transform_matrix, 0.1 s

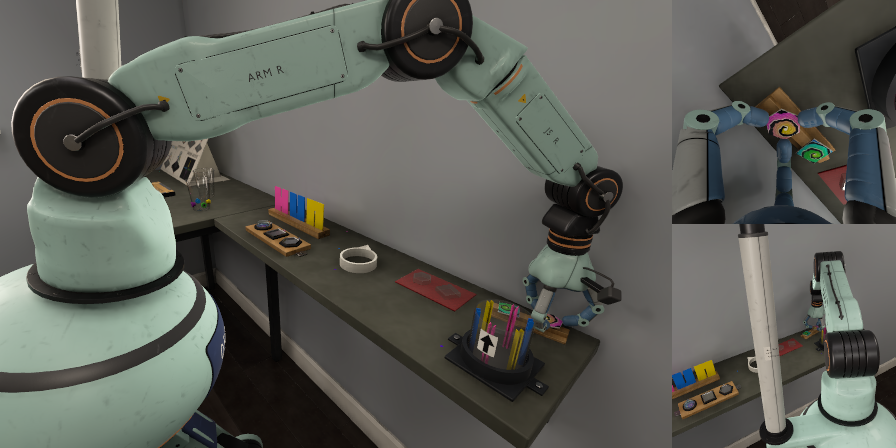R 628 -87 22, 6 1 -100, -79 62 -4, 36, tips 0 -27 132, 22 12 132, -22 13 132. Base. Camera 98 -463 410, 29 88 -36, 95 -31 1
matrix: -0.615 -0.787 0.058 0.628 -0.788 0.616 0.008 -0.087 -0.041 -0.041 -0.998 0.022; gripper: 0.036; thumb: 0.000 -0.027 0.132; index: 0.022 0.012 0.132; middle: -0.022 0.013 0.132
base: 0.000 0.000 0.000

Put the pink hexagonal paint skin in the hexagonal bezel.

matrix: -0.622 -0.782 0.052 0.622 -0.782 0.623 0.013 -0.079 -0.043 -0.032 -0.999 0.052; gripper: 0.021; thumb: 0.000 -0.025 0.131; index: 0.020 0.011 0.131; middle: -0.020 0.012 0.132
